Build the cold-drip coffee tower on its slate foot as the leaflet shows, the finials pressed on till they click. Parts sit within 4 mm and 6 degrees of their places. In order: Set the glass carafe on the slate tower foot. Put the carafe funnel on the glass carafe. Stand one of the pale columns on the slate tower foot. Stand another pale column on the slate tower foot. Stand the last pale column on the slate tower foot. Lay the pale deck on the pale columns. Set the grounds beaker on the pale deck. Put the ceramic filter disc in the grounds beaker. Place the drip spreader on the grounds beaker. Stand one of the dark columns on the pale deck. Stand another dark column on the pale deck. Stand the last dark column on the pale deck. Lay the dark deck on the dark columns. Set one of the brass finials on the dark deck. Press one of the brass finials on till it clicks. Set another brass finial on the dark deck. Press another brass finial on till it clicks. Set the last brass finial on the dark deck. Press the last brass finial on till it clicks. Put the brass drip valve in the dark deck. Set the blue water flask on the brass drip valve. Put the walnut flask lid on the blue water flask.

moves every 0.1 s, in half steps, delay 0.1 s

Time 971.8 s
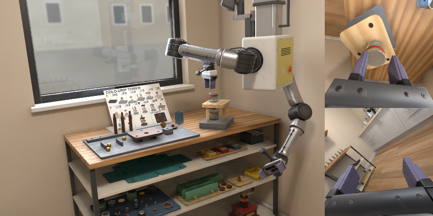C512 R623667604443495418429552546094e693613682 L567575730499600499455500590037e515510668

L398512481498512505500
L395516480498512505500
L395518480499512507500e481506445
L396518482499512507500
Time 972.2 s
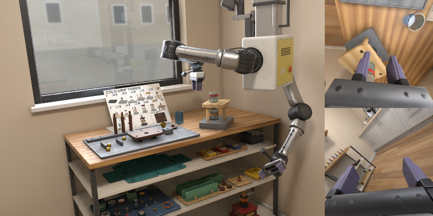C512 R623667604443495418429552546094e693613682 L547577727495600498463500593037e511512658

L397518483498512505500
L398518481498512505500
L398518481499512507500
L396518482499512507500e492508466
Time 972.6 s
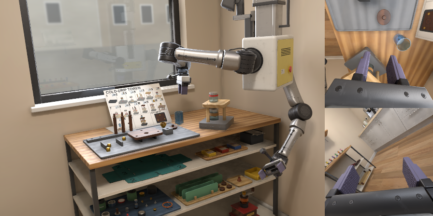C512 R623667604443495418429552546094e693613683 L525581723491600497472500596037e508515648

L398518481499512507500
L396516482499512507500
L396518482499510507500
L399518483499512507500
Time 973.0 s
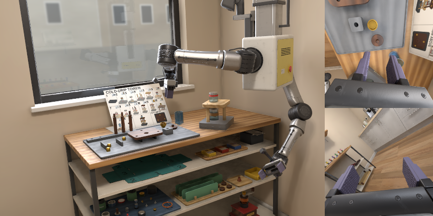C512 R623667604443495418429552546094e693613682 L502585719486599497480500598037e506517641

L399516483501512506500e497512493
L397518483501512506500
L396518482501512506500
L399518483501512506500
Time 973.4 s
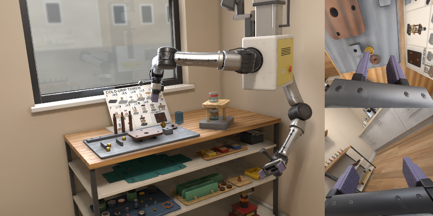C512 R623666604443495418429552546094e693613682 L477590714481598498490500600037e505522639

L400516485501512506500
L402514486501512506500
L416514488501510506500
L432512490501508506500
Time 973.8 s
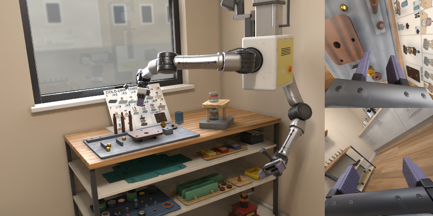C512 R623667604443495418429552546094e693613682 L458593710478598500498500600037e505527641

L454508494
L473504499502502504500e500502515
L487502501501502502500
hold
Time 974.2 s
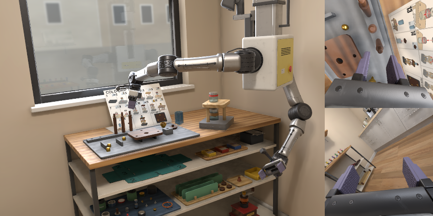C512 R623667604443495418429552546094e693613682 L447595709475597501502500600037e506530645

L501500502
hold
hold
hold
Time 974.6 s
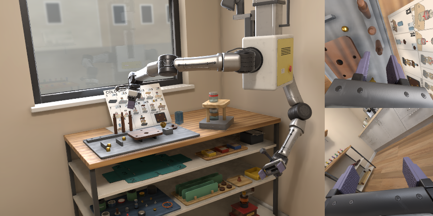C512 R623667604443495418429552546094e693613682 L446595709475597501503500600037e506530645

L498506501
L496516502
L494532502
L490544502501500502500
L487550501499500503500
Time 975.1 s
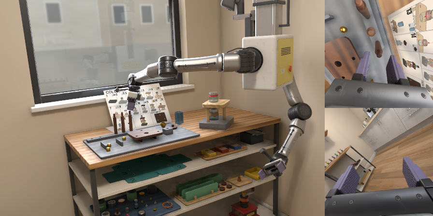C512 R623667604443495418429552546094e693613682 L445598709475597501503500600037e506532647

L487546501
L492536501
L496522500
L498510501
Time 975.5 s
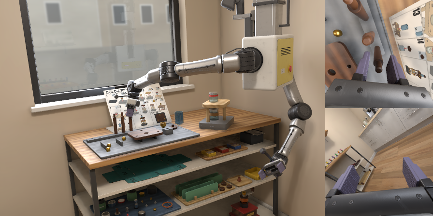C512 R623667604443495418429552546094e693613682 L443608709474597500503500600037e507539651

hold
hold
L500498500500500500463
hold
hold
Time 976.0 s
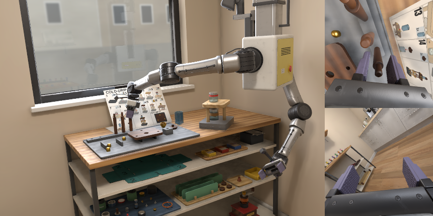C512 R623667604443495418429552546094e693613682 L443609709474597501503500600037e508540652

hold
hold
hold
hold
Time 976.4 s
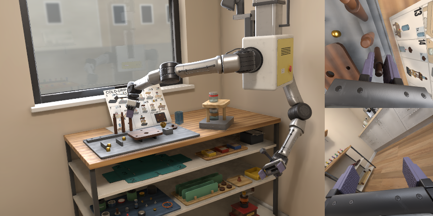C512 R623667604443495418429552546094e693613682 L443609709474597501503500600020e508540652

hold
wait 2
L500490500
L500478500
L503464501
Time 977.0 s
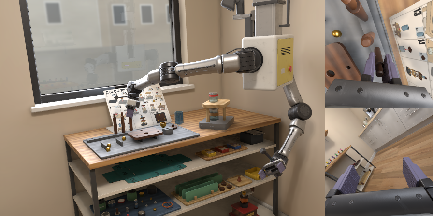C512 R623667604443495418429552546094e693613682 L443608709474597501503500600018e508540651

L511456504
L533452512e493456475
L560456518e490452467
L582462523e494454472
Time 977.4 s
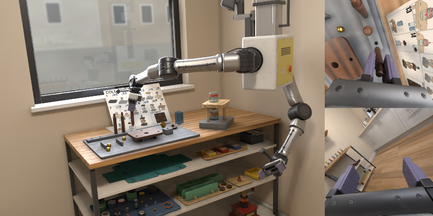C512 R623667604443495418429552546094e693613682 L448598711473596501503500600018e506533648

L594470527e498458479
L600474529499502498500
L601476528
L602476530
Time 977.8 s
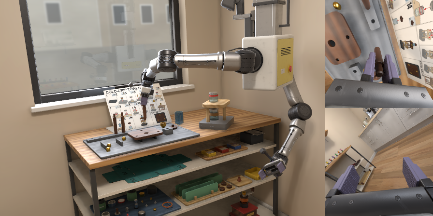C512 R623667604443495418429552546094e693613682 L468591717474596501503500600018e505524643

L603474532
L603476532500502500500e506472519
L600476531
L600476531
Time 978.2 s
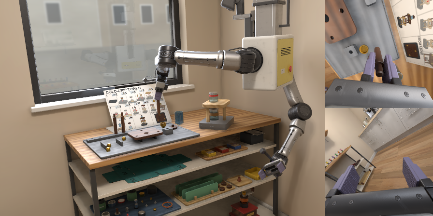C512 R623667604443495418429552546094e693613682 L490586723473596501504500600018e506518644

L602476530501502497500
L602476530
L600476531e516478547
L600476531e520474550
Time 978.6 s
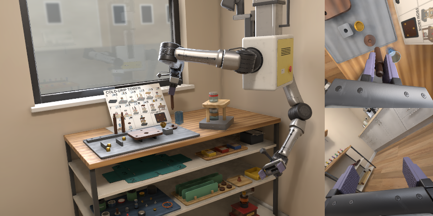C512 R623667604443495418429552546094e693613682 L512581730474597502505499600018e508514650

L600476531e523474553
L600476529499502498500
L600474529
L600476531
